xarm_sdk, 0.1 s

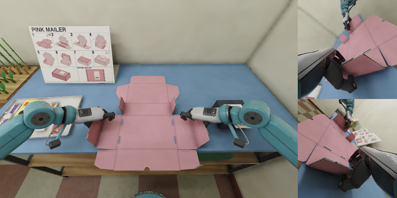R 445 -182 32, 18 15 -97, 39 90 21, 29, tips 16 16 107, 16 77 108, 6 44 75. L 442 191 34, 18 -14 -97, -40 89 -21, 29, tips 16 -16 107, 16 -77 108, 6 -43 74. Base. Head 0 50. Camera 185 0 503, 64 0 -76, 0 -100 0
right.set_servo_cartesian([445.4, -181.7, 32.2, 167.9, 6.1, 155.2])
right.set_gripper_position(260)
right.move_thumb(15.9, 16.1, 106.8)
right.move_index(16.2, 77.2, 107.6)
right.move_middle(6.0, 43.6, 74.7)
left.set_servo_cartesian([442.3, 191.0, 33.7, -168.1, 6.1, -154.7])
left.set_gripper_position(256)
left.move_thumb(16.0, -16.3, 106.8)
left.move_index(16.1, -77.1, 107.9)
left.move_middle(6.4, -43.3, 74.3)
base.move(0.0, 0.0, 0.0)
head.move(0.0, 49.9)

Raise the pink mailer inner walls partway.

right.set_servo_cartesian([446.8, -179.7, 26.3, 167.9, 6.2, 155.2])
right.set_gripper_position(248)
right.move_thumb(16.4, 16.6, 106.3)
right.move_index(16.2, 76.6, 107.5)
right.move_middle(5.9, 44.3, 74.5)
left.set_servo_cartesian([443.4, 189.9, 27.4, -168.1, 6.1, -154.7])
left.set_gripper_position(245)
left.move_thumb(16.5, -16.9, 106.6)
left.move_index(15.8, -77.1, 108.0)
left.move_middle(6.4, -43.2, 74.3)
head.move(0.1, 49.9)
